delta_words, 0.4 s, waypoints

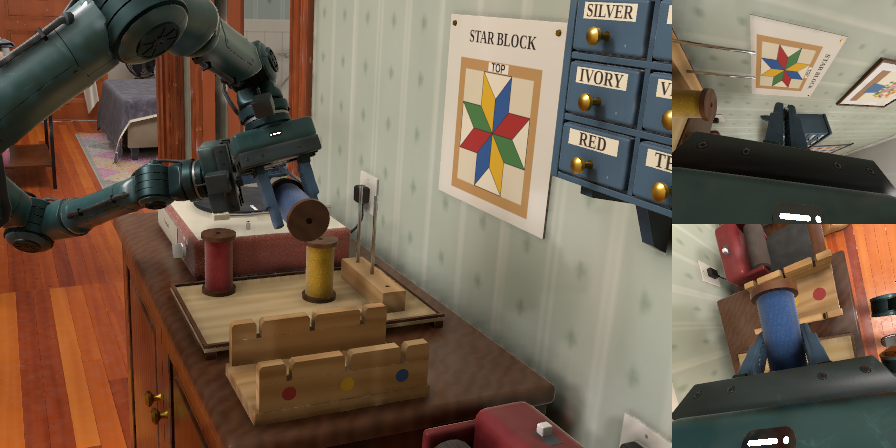R -43 287 1009, 34 87 -35, -91 21 -35, 44. L -80 274 1234, 98 -20 -6, -20 -98 -7, 5. Base. Camera 500, 1 28 96, 100 -4 0

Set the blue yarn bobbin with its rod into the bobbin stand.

R right 2 up 3 near 7 tipnear 3 tipright 1 close 10 L left 6 near 9 close 4 B500500500
